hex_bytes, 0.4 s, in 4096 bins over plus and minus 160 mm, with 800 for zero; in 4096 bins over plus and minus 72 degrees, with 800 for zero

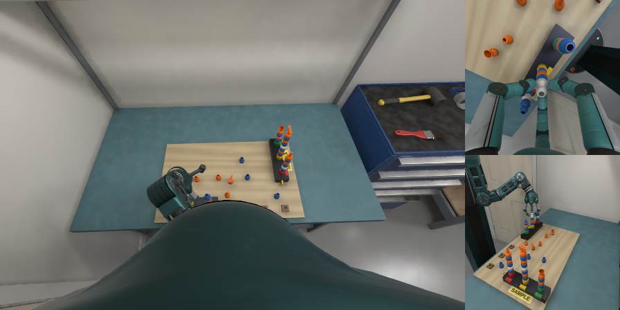R -176 704 248, 0 100 0, 6 0 -100, 24, tips 0 -21 150, 17 10 151, -17 10 151. Base. Camera 867, 0 86 51, 100 0 0

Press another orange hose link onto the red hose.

7F96816A98047FD84FB1780078181E87284180A787843808800800800
